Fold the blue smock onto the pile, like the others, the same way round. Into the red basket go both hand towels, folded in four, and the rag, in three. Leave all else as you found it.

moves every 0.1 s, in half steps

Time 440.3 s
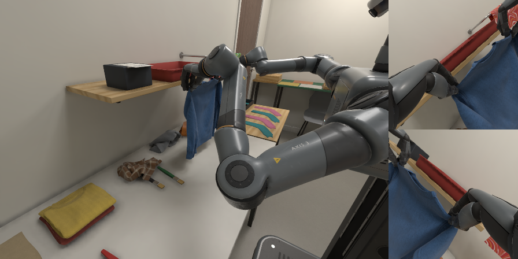C526 R531539479450586508415450516000t515539623i524550625m506549625r487547621e665520486 L497539425472586542551550430000t515459624i524447626m506450625r487453621e524562313

R502498501502500501500
hold
hold
R500500500
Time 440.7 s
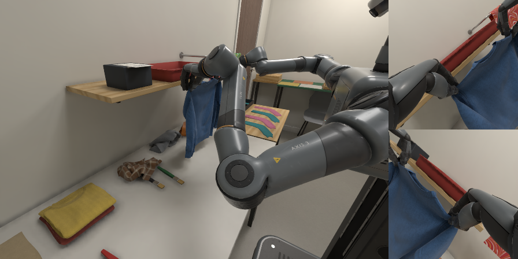C526 R531538479450586508415449516000t515539623i524550625m506549625r487547621e665520486 L497538425471586542551551430000t515459624i524447626m506450625r487453621e524562314

hold
L501500498
hold
hold
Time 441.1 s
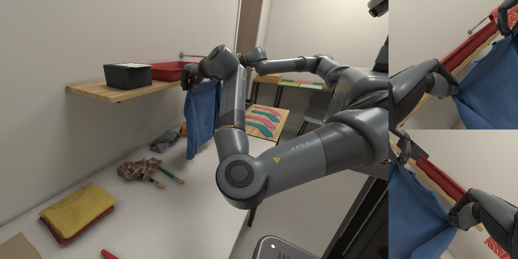C526 R531539479450586508415449516000t515539623i524550625m506549625r487547621e665520486 L497539425471586542551551430000t515459624i524447626m506450625r487453621e524563314

hold
hold
hold
hold
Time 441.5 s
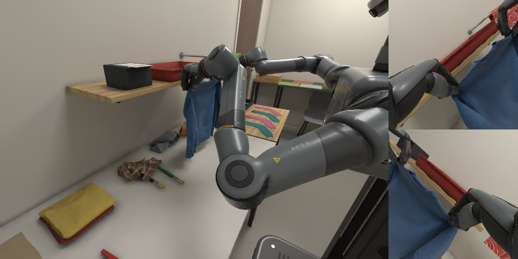C526 R531539479450586508415449516000t515539623i524550625m506549625r487547621e665520486 L497539425471586542551551430000t515459624i524447626m506450625r487453621e524563314

hold
hold
hold
hold
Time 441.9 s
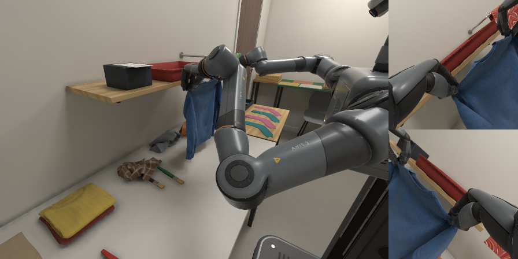C526 R531539479450586508415449516000t515539623i524550625m506549625r487547621e665520486 L497539425471586542551551430000t515459624i524447626m506450625r487453621e524562314

hold
hold
hold
hold
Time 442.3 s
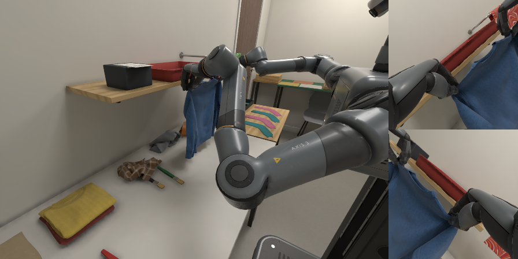C526 R531539479450586508415449516000t515539623i524550625m506549625r487547621e665520486 L497539425471586542551551430000t515459624i524447626m506450625r487453621e524562314

hold
hold
hold
hold
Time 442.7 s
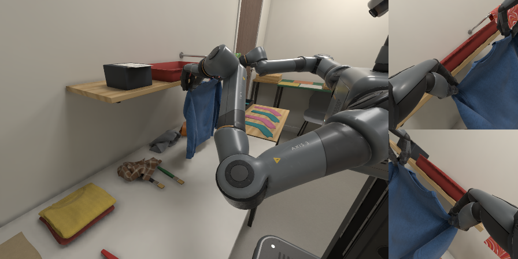C526 R531539479450586508415449516000t515539623i524550625m506549625r487547621e665520486 L497539425471586542551551430000t515459624i524447626m506450625r487453621e524562314

hold
hold
hold
hold
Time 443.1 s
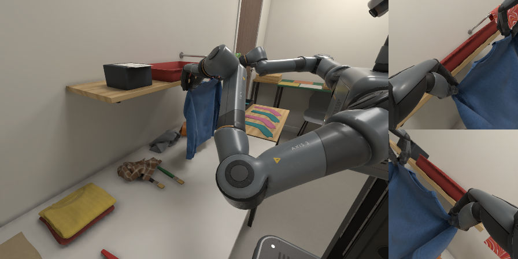C526 R531539479450586508415449516000t515539623i524550625m506549625r487547621e665520486 L497539425471586542551551430000t515459624i524447626m506450625r487453621e524562314

hold
hold
hold
hold
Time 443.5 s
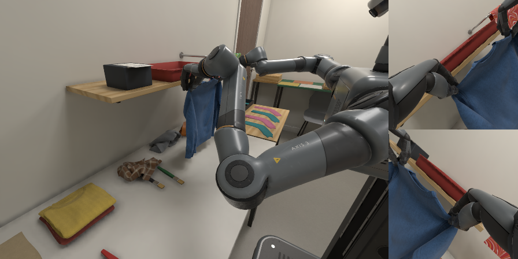C526 R531539479450586508415449516000t515539623i524550625m506549625r487547621e665520486 L497539425471586542551551430000t515459624i524447626m506450625r487453621e524562314

hold
hold
hold
hold
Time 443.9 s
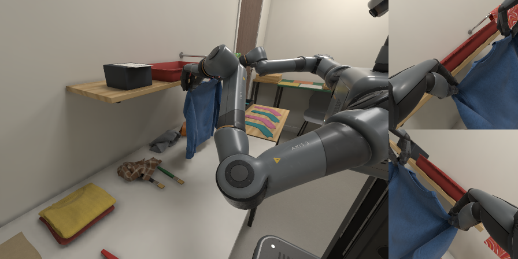C526 R531539479450586508415449516000t515539623i524550625m506549625r487547621e665520486 L497539425471586542551551430000t515459624i524447626m506450625r487453621e524562314

hold
hold
hold
hold
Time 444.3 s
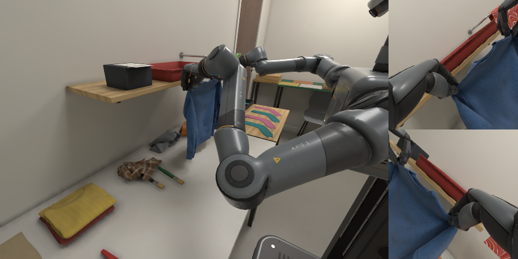C526 R531539479450586508415449516000t515539623i524550625m506549625r487547621e665520486 L497539425471586542551551430000t515459624i524447626m506450625r487453621e524562314

hold
hold
hold
hold
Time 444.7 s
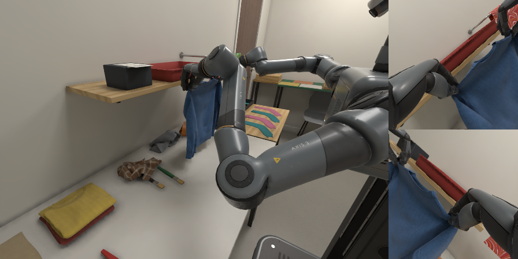C526 R531539479450586508415449516000t515539623i524550625m506549625r487547621e665520486 L497539425471586542551551430000t515459624i524447626m506450625r487453621e524562314

hold
hold
hold
R500510500502500496500 L500510500498500499500
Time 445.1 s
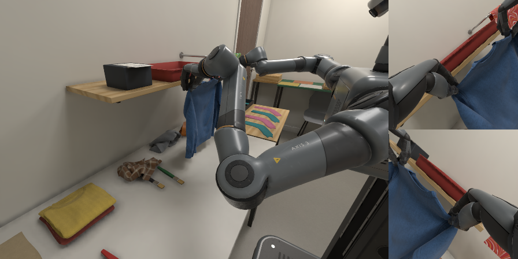C526 R531539479450586508415449516000t515539623i524550625m506549625r487547621e665520486 L497539425471586542551551430000t515459624i524447626m506450625r487453621e524562314

R500520500501498494500 L500522500494502499500
R503532499502496492500 L503534499492504498500
R506540496504494488500 L506540496487506498500
R515540487504490487500 L516538490487508498500
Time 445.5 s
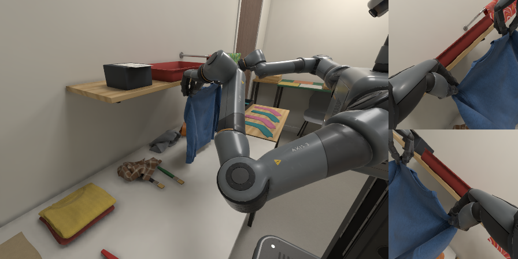C526 R531545478455589508412454513000t515539623i524550625m506549625r487547621e664521486 L498545425473589537549546426000t515459624i524447626m506450626r487453621e525563312

R525532481504488487500 L526532484487510498500
R533526478504490488500 L533526478487512498500
R535522479504490488500 L536522477488512496500e502492474
R535526479502488487500 L533524478489512495500
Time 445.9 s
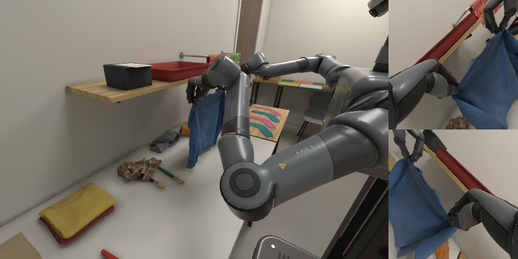C526 R538552474463592507408462504000t515540623i524550625m506549625r487547621e668518485 L504552421478592531544538418000t515459624i524447626m506450626r487453621e526563308

R532528480500488487500 L530528479487512494500
R529530483498488486500 L529530481487514494500
R529532483498486486500 L529530483487514494500
R529532483498486486500 L529532483487514494500
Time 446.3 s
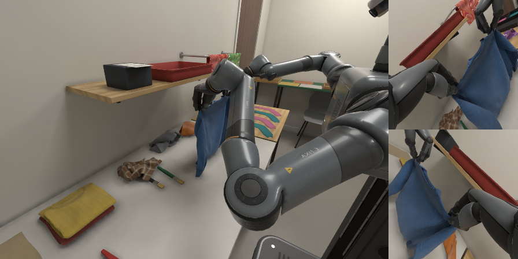C526 R544559470471596504404471495000t515540623i524550625m506549625r487547621e671516483 L511559416484596524537529412000t515459624i524447626m506450626r487453621e527563303

R528532480500486487500 L529532483487514494500
R528532480501486485500 L529532483488514492500
R529534483499486484500 L527534482488512492500
R529532483498488486500 L527532482487512494500
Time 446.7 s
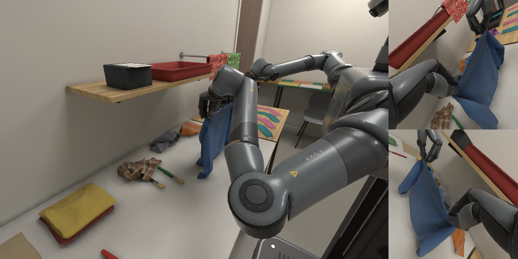C526 R551566466481598501403481485000t515540623i524550625m506550625r487547621e672515482 L517566412491598517529519406000t515459624i524447626m506449626r487453621e528564300

R529532483499490488500 L529534483488510492500
R529534483499492488500 L529534483490508493500
R527534482498492486500 L529532483490508493500
R527534482498492486500 L527532482490508493500
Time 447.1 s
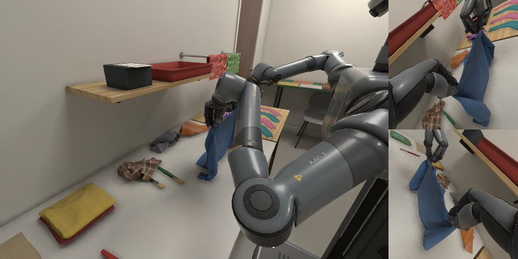C526 R557573462490600499403490479000t515540623i524550625m506550625r487547621e673515482 L523573409497599510523510403000t515458624i524447626m506449626r487453621e529564297

R526532484497492487500 L526534484490508493500
R522526486498494490500 L522528486491506496500
R516518490499496493500 L516520490493504496500
R509510495 L507508495
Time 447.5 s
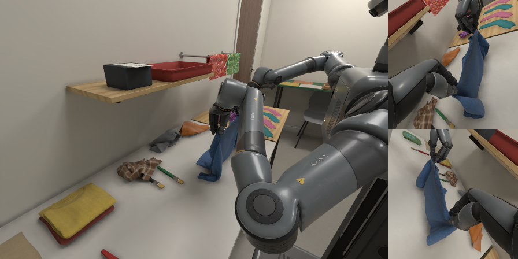C526 R562579459498600497403497475000t515540623i524550625m506550625r487547621e673515482 L528579405501600503519503402000t515458624i524447626m506449626r487453621e531565296

L501502498
hold
R500500500
hold
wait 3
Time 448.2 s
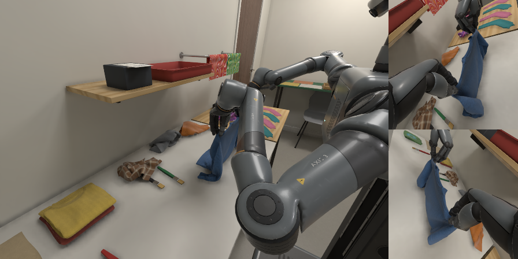C526 R562580459498600497403497475000t515540623i524550625m506550625r487547621e673515482 L528580405502600503519503402000t515458624i524447626m506449626r487453621e531565296

R499490502502500501500 L499490502
R497480505501500503500 L498480504502500501500
R498468508502502505500 L497468505503498504500
R497460510502502505500 L498460508504498504500
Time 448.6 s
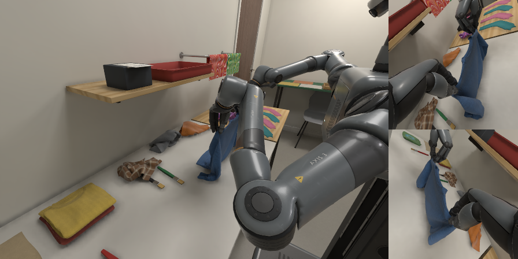C526 R561576460496600498403495476000t515540623i524550625m506550625r487547621e674514481 L528576406501600504520504402000t515458624i524447626m506449626r487453621e529564297

R498456508504502506500 L500456509506498505500
R499456506504504506500 L498456508506498505500
R500454504501504507500 L499454506504498504500
R500454504501502507500 L500454504504496504500
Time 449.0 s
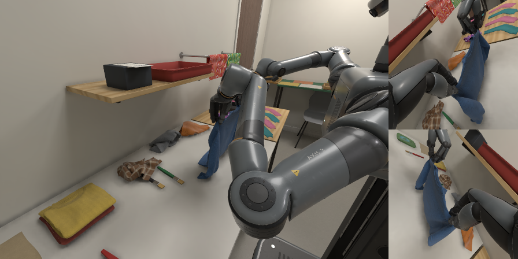C526 R561566461491600499403491478000t515540623i524550625m506550625r487547621e677510479 L528566408497600508521509403000t515458624i524447626m506449626r487453621e527561300

R500454504504502506500 L503454504506496505500
R503454504504502506500 L502454501506498505500
R502454501501502507500 L503454499506498505500
R503456499501502507500 L503454499504498504500
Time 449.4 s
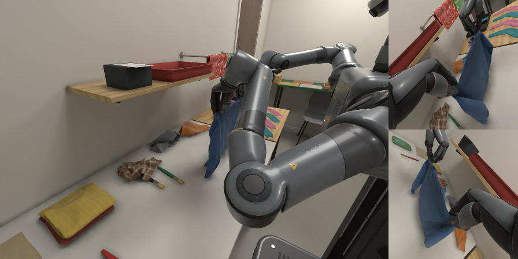C526 R561556462486599501403486479000t515540623i524550625m506550625r487547621e680507476 L528556409493599513523514404000t515458624i524447626m506449626r487453621e525558302

R505456498502502505500 L504454497504498504500
R508456497500504504500 L506456496505498503500
R510456494500502504500 L511456492505496503500
R513458491500502504500 L514458489505498503500
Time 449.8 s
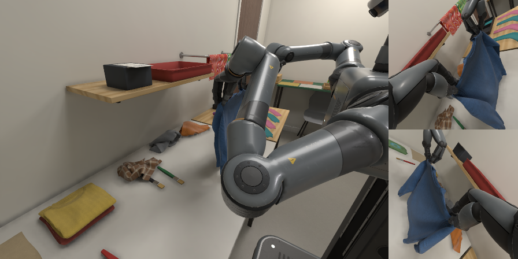C526 R562547461482598502403482481000t515540623i524550625m506550625r487547621e684504473 L529547408490598516525518405000t515458624i524447626m506449626r487453621e523555303

R516458490501502507500 L515458487505498503500
R518460491 L516460490504498502500
R515468492500502504500e520480474 L515468492504498502500e494494513
R510478494e515478474 L510478494e497504514
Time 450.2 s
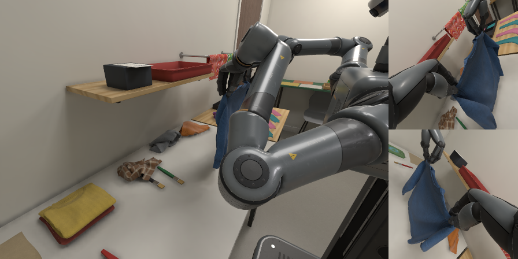C526 R566538459477597503404478483000t515540623i524550625m506550625r487547621e689501467 L533539406488597519526522406000t515458624i524447626m506449626r487453621e522552305

R506490496 L504488496e498506508
hold
hold
hold
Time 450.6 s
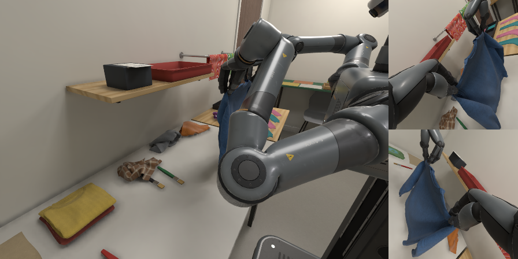C526 R566537458477597502404478483000t515540623i524550625m506550625r487547621e690499465 L533537406488597520526522406000t515458624i524447626m506449626r487453621e522553306

hold
hold
hold
hold
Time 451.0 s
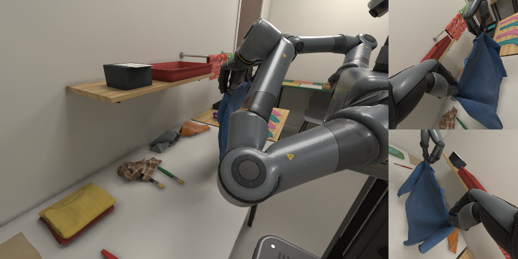C526 R566537458477597502404478483000t515540623i524550625m506550625r487547621e690499465 L533537406488597520526522406000t515458624i524447626m506449626r487453621e522553306

hold
hold
hold
hold
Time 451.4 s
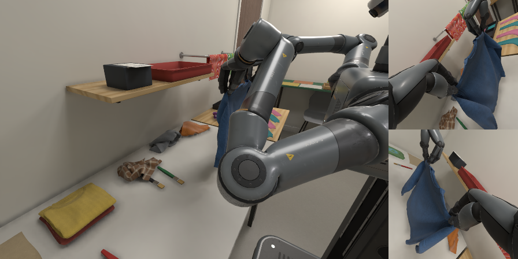C526 R566537459477597502404478483000t515540623i524550625m506550625r487547621e690499465 L533537406488597520526522406000t515458624i524447626m506449626r487453621e522553306

hold
hold
hold
hold
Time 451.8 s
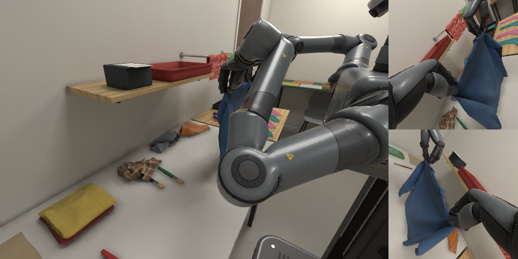C526 R566537458477597502404478483000t515540623i524550625m506550625r487547621e690499466 L533537406488597520526522406000t515458624i524447626m506449626r487453621e522553306

hold
hold
hold
hold
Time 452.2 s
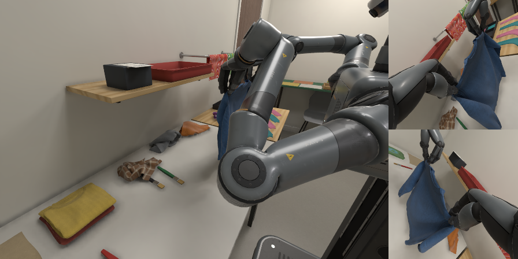C526 R566537458477597502404478483000t515540623i524550625m506550625r487547621e690499465 L533537406488597520526522406000t515458624i524447626m506449626r487453621e522553306

hold
hold
hold
hold
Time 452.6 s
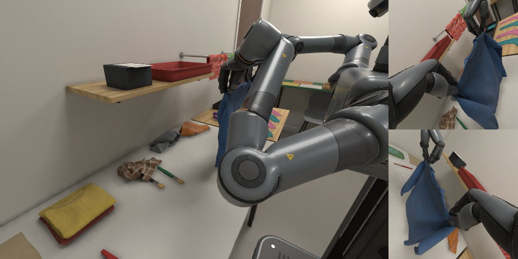C526 R566537458477597502404478483000t515540623i524550625m506550625r487547621e690499465 L533537406488597520526522406000t515458624i524447626m506449626r487453621e522553306

hold
hold
hold
hold
